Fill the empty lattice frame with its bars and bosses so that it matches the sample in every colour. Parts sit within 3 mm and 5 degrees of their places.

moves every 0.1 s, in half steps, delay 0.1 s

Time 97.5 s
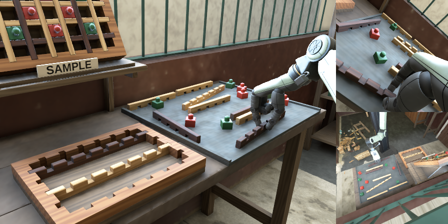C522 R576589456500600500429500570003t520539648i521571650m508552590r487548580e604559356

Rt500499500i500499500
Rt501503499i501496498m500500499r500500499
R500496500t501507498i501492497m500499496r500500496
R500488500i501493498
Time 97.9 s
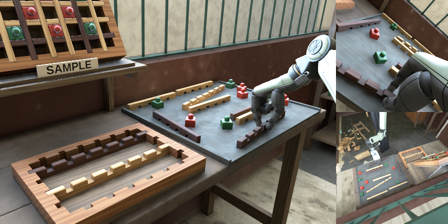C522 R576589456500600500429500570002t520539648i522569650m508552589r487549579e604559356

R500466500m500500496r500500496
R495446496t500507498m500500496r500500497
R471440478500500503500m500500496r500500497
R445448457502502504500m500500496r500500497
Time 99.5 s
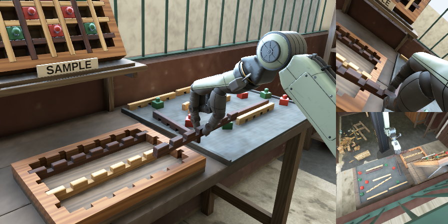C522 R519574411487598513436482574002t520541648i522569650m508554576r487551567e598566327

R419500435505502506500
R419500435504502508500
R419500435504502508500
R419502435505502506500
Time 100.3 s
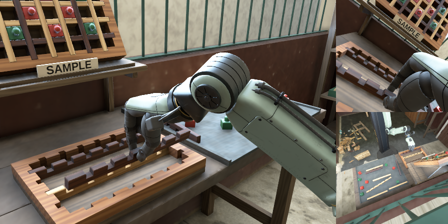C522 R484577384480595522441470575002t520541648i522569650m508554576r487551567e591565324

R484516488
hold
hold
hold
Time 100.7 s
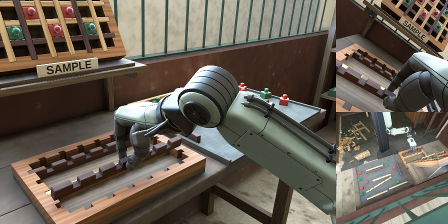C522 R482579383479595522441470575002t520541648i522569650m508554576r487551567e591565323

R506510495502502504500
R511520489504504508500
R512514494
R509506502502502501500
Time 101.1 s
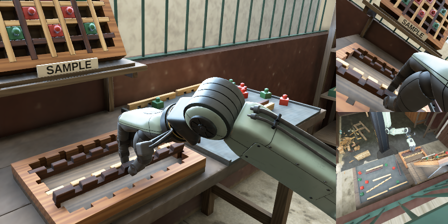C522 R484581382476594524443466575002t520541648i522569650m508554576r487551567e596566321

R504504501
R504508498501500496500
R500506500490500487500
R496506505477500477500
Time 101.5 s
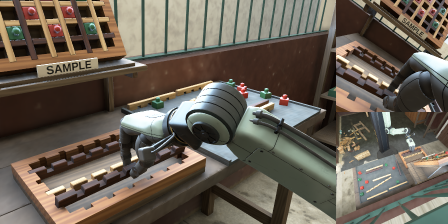C522 R484583381480595522443470576002t520541648i522569650m508554576r487551567e594566322

R491504508472500474500
R491504508474498475500
R494500505484498485500t501505499
R499496502
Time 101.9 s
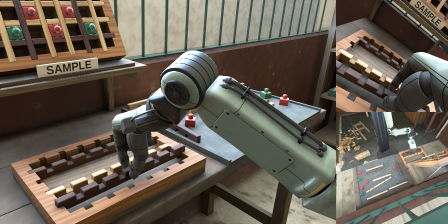C522 R483584382496600504439494579002t520541648i521570650m508554576r487551567e581563328

hold
hold
R500508500498500499500t501508498i502491497m500500501r500500501
R502516501497500498500t501513496i502485495
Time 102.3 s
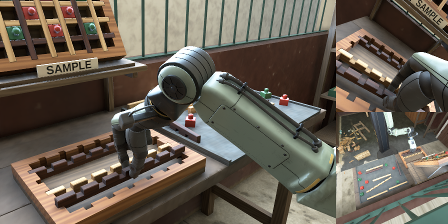C522 R483584382496600504439495579002t520541648i522570650m508554576r487551567e581563328

R502518501t501514496i502484494
R500518500t501515496i502483494
Ri503483494m500500499
Rt501515495r500500499
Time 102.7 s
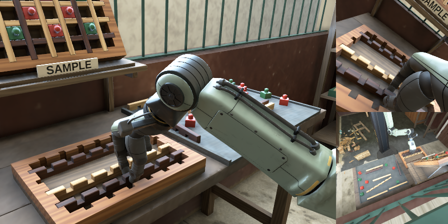C522 R483588382497600503439496579001t520542648i521569650m509554576r487551568e581563328

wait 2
Rt500507498i501491497
Rt500500501i499500500r500500501
Rt500499500i500501500
R503500500
R503498500t500499499i500500499
R500490500i500501500
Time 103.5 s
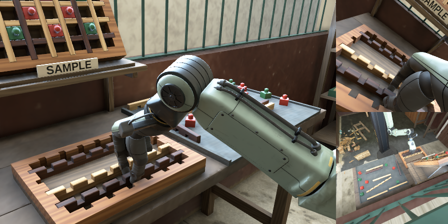C522 R484587382497600503439496579003t520540648i521572651m509554575r487551568e581563328

R500468500t500495500i499504499m500500501
R500446500t500493500i499508499m500500502r500498505
R500442500t500495501i499507500m500499509r500499506
R500450500i500504500m500499506r500499506
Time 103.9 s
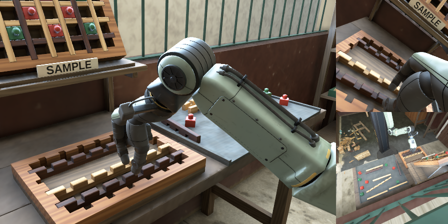C522 R484578382496600503439495579013t520534648i520579650m509553579r487550572e578562330

R498470499m499499509r500499506
Ri500499500m499500506r500498505
R500500500m499500506r500499504
hold
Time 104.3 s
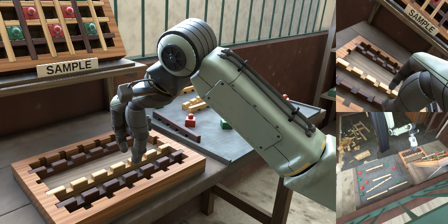C522 R484574382497600503439496579013t520534649i521579650m508552588r487548578e576561330

Rr500500501
B501500496
B504500489
B507500482
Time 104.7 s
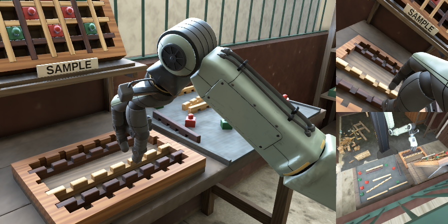C522 R484574385497600503440496580013t520534649i521579650m508552589r487548579e576561332

B510500475
R500502503 B513500467
B515499460
R501500503 B517499455
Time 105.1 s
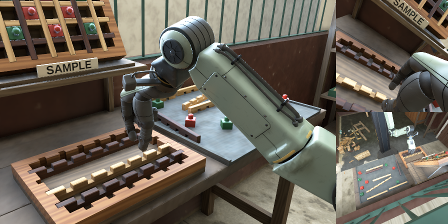C522 R488574401497600503448496586013t520534649i521579650m508552589r487548579e574561339

B519499451
B521499446
B522499442
B524499439
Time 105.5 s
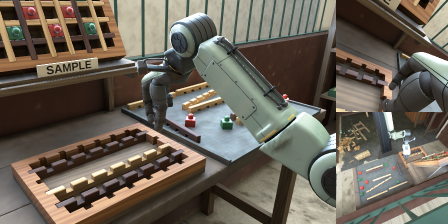C522 R498574428498600504463496593013t520534649i521579650m508552589r487548579e572561352

R502500501 B525498436
B525498434
B525498435
B525498436
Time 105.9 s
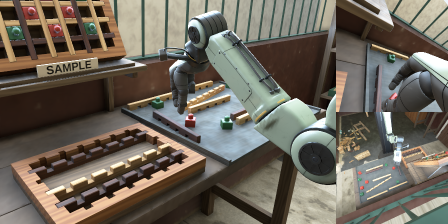C522 R516574457499600504483496598013t520534649i521579650m508552589r487548579e573561368

B525498437
B525499439
B523499441
B522499443
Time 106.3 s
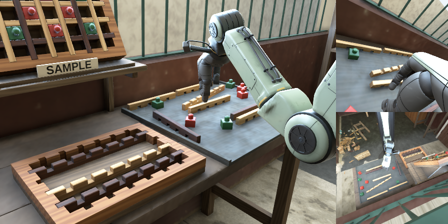C522 R537574482499600504502496600013t520534649i521579650m508552589r487548579e577561383

B520499447
B518499452
B516499458
B514499465
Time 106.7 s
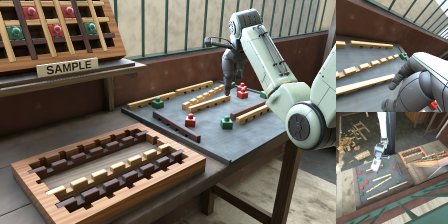C522 R558574497500600504517496598013t520534649i521579650m508552589r487548579e582561394

R498498498 B511499471
B508499478
B506499486
R498500499 B503500493
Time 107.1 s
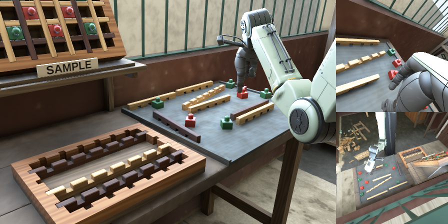C522 R568574503500600504524496597013t520534649i521579650m508552589r487548579e584561399

hold
hold
hold
hold
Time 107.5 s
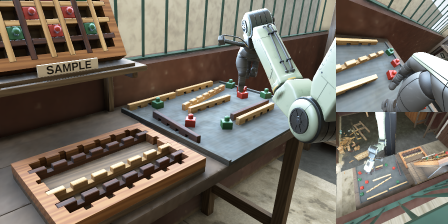C522 R568574504500600504525496597013t520534649i521579650m508552589r487548579e585561399

hold
R493500506500492500500t500499500i500501500
R486500510500484500500
R481502515500478500500
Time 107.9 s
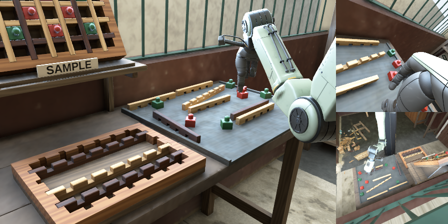C522 R567574505500600504519496598014t520533649i521580650m508552589r487548579e585561400

R476502520498472500500
R472502521498468500500
R472502521500466500500
R472502521500466500500
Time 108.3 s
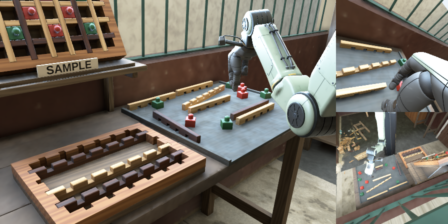C522 R561575509500600503495497600014t520533649i521580650m508552589r487548579e584559404

R470502522498468500500
R470502522498468500500
R472502521500466502500
R472504521500466502500
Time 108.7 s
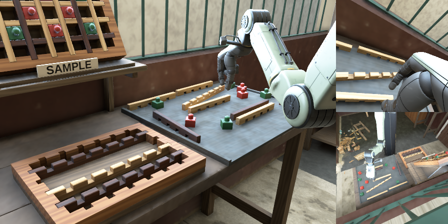C522 R554575514499600502469498595014t520533649i521580650m508552589r487548579e584557411

R472504521500468500500
R471504524500468500500
R470506522500466500500
R472508521500466500500
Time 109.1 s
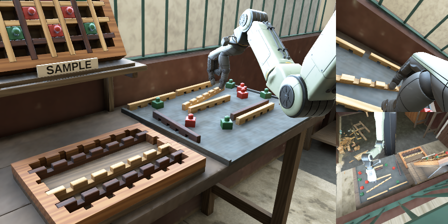C522 R547577519500600501445499584014t520533649i521580650m508552589r487548579e583553418

R472510521498468500500
R472514521498470500500
R476516519500472500500
R481522515500478500500
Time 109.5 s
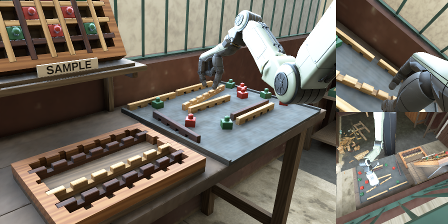C522 R541580524500600500427500568014t520533649i521580650m508552589r487548579e582547426

R488524509500486500500
R495516503
R498504500502498501500
R500498500
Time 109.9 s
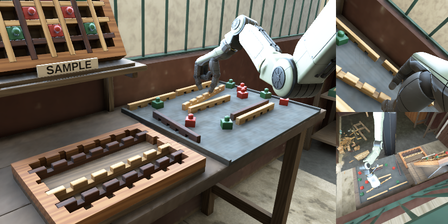C522 R540583525500600500422500563014t520533649i521580650m508552589r487548579e582546428

hold
hold
hold
R502516500498500500500t500505499i500497500
R503528497t500507499i500495500
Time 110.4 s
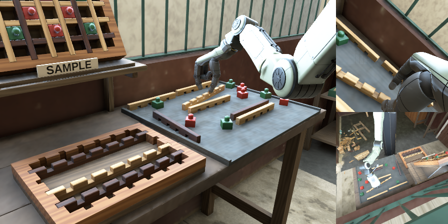C522 R540583525500600500422500563014t520533649i521580650m508552589r487548579e582546428

R501528498
R500518500i500495500
R500510500t499503500i500495500
Ri500495500
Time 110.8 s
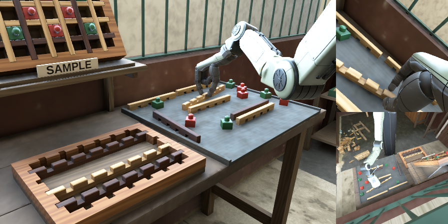C522 R540589525500600499422500563005t520539648i521574650m507552589r487548579e582547427

Rt500503500i501495500
Rt500503500i500499500
Ri501496499
Rt501506498i501493497m501500496r500500497
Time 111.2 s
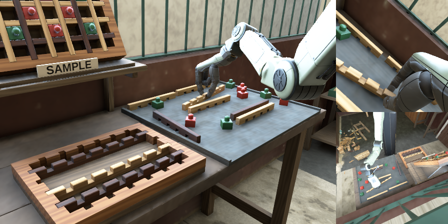C522 R540589525500600500422500563002t519541649i521572651m507553589r487548579e582547427

R500496500t501506498i501492497r500500496
R500488500t501508498i501491498m500500496
R500466500i501492498m500500496r500500497
R497444495m500500496r500500497
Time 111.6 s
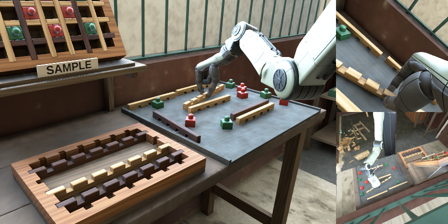C522 R540587525500600499422500563001t519541649i521570650m508553585r487548576e582547427

R481440468500502502500m500500496r500500497
R465450437503504503500m500500496r500501497
R456470414503504503500m500500496r500501497
R452486407503504505500
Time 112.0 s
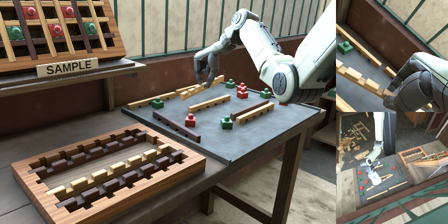C522 R535575516498600502424497564001t519541649i521570650m508553580r487549572e580552419

R451498403503504505500m500501497r500501497
R453502403503504505500
R453502403501504506500
R455500402501504506500m500500499r500502499
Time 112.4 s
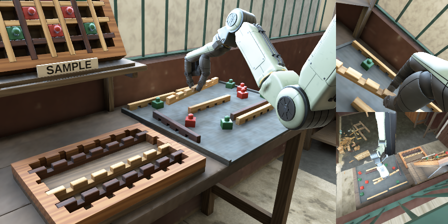C522 R524574494494600506426492567001t519541649i521570650m508554577r487550568e580560401

R455500402503504505500
R455500402503504505500
R455500402503504505500
R453502405503504505500
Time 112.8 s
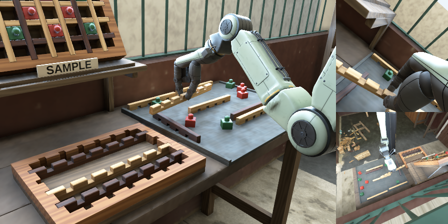C522 R514574472491599509429487569001t519541649i521570650m508554576r487552568e583565384

R453500405503504505500
R453500405503504505500
R451500405503504505500
R449500406503504505500
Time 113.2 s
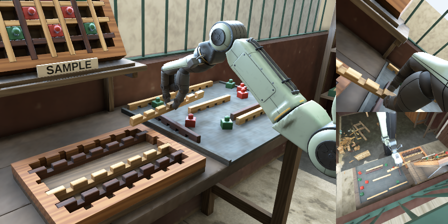C522 R503574451487598513432482571001t519541649i521570650m508554576r487552568e588566372

R450500409503504505500
R449502412503502505500
R447500414503502505500
R443500415503504505500
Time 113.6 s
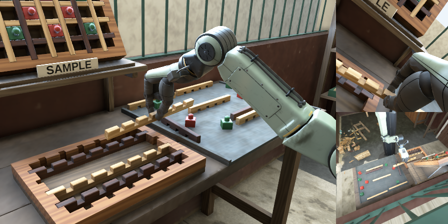C522 R491574431484597518435476573001t519541649i521570650m508554576r487552568e591566368

R440500416503504505500
R437502415503504505500
R436506417503504505500
R435508424503502505500
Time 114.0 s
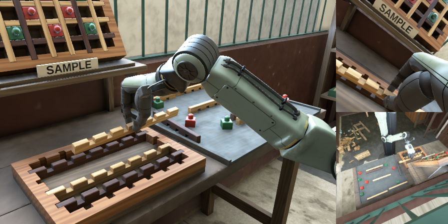C522 R478574412481596522440471574001t519541649i521570650m508554576r487552568e585566368

R450516442503502503500
R468522463
R483516482
R495506495
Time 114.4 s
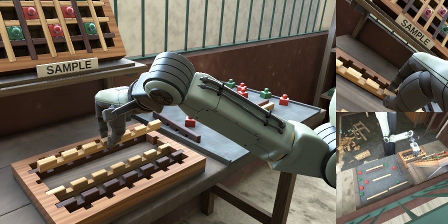C522 R468578401480595525441468574001t519541649i521570650m508554576r487552568e580566367

hold
hold
R505512497496500499500
R509522494493500498500
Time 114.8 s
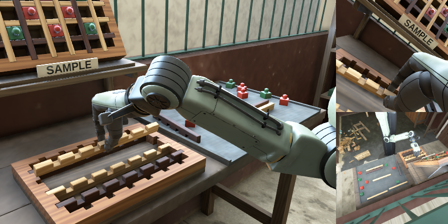C522 R467579400480595524441469575001t519541649i521570650m508554576r487552568e581566368

R504516493495498497500
R496506493
R498504492498500500500
R503506495496500501500
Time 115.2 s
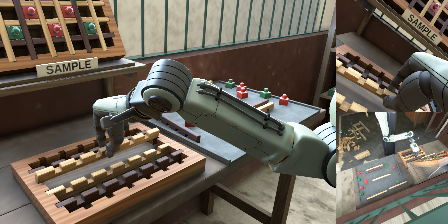C522 R468582399481596521440472575001t519541649i521570650m508554576r487552568e581566368

R502506500487500491500
R498506507476500479500
R493504512473500474500
R491504513473500476500
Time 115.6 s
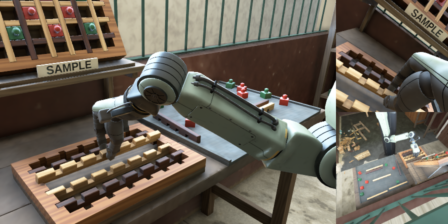C522 R468583399490599509438487578001t519542649i521570650m508554576r487552568e573564369

R494500508484500485500
hold
hold
hold
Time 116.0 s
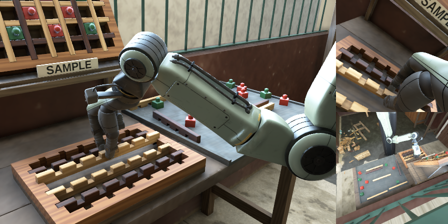C522 R468583399500600499438501578001t519542649i521570650m508554576r487552568e567563371

R500510500t502510497i501491498
R502518500t503515495i502486496m500500501r500499500
R502520500t503517494i503484494
R502516500t503517494i503482494m500501500
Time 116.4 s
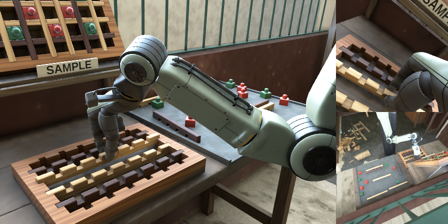C522 R468586399499600499438500578000t520543648i521570651m508554576r487552568e569564370

R500510500m500500499
Rr500501500
R500502500
hold
Rt502513496i502487496
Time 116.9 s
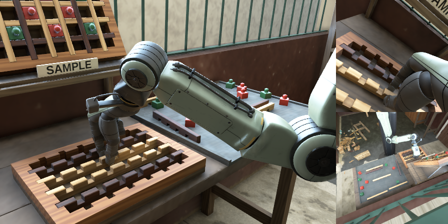C522 R468587399499600499438500578000t519542648i521570651m508554576r487552568e569564370

Rt501505499i501496499
R500500502t500499500i500501500
hold
Ri500501500
R500498500t500500499
R502492500t500498500i499503500
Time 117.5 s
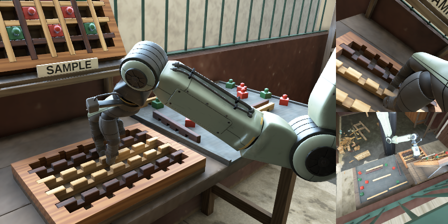C522 R468587400499600499438500578003t519540649i521572651m508554576r487552568e569564370

R503470503t500493500i499508499m500499503r500498503
R510450514t500490500i498509499m500499505r500497507
R529454540t500494500i499506499m500497507r500497508
R550468566t500498500m500499508r500499507
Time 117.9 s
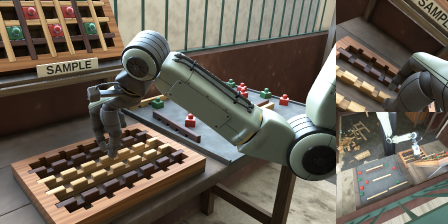C522 R470580402499600499438500578014t519533648i520579650m508553579r487549572e568563372

R561484577m500501505r500499505
R565494578i500499500m500501505
R565498578r500500502
R565500578502500500500m499500503
